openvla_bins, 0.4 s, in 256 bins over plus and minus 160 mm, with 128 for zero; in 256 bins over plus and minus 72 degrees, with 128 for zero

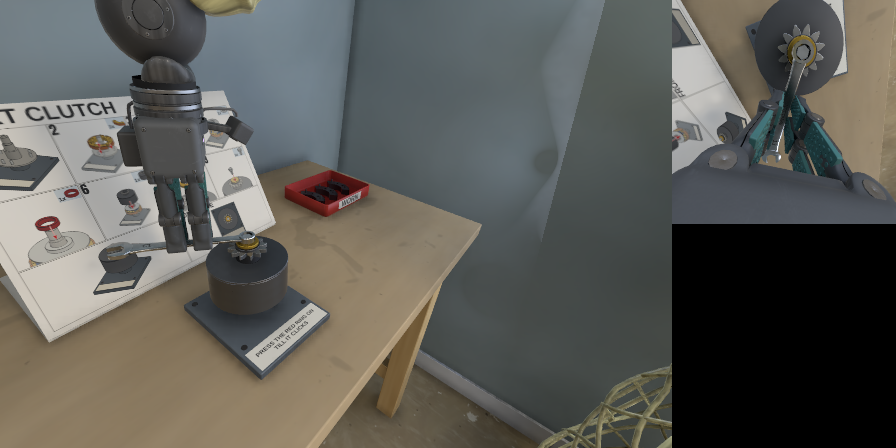R -185 12 395, -9 87 49, 31 49 -81, 13. Camera 375, 10 -86 -50

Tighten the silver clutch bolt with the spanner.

127 122 139 126 147 139 0
